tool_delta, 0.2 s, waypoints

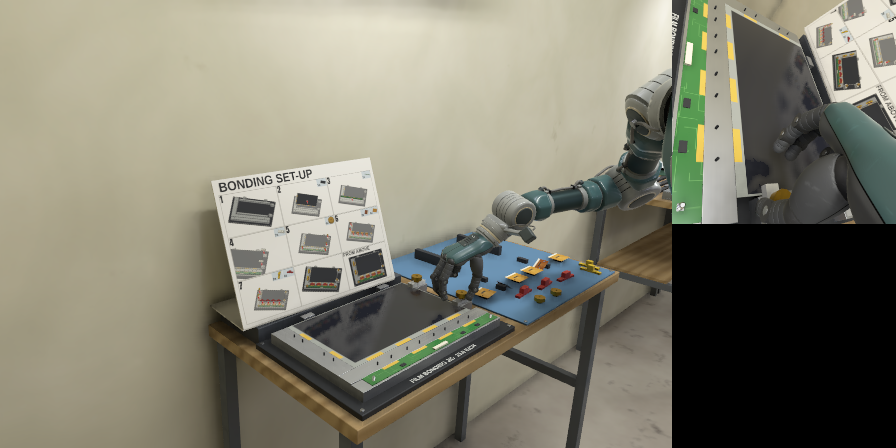R 264 504 1103, -13 99 -3, -97 -13 -21, 46, tips 17 13 125, 24 74 126, 7 74 125, -10 41 66, -21 39 60. Base. Camera 565, 0 30 95, 100 -1 0

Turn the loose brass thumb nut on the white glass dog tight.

R496511501500500500494t501506499i500500500m500500500r500500500l500500500 B500500500
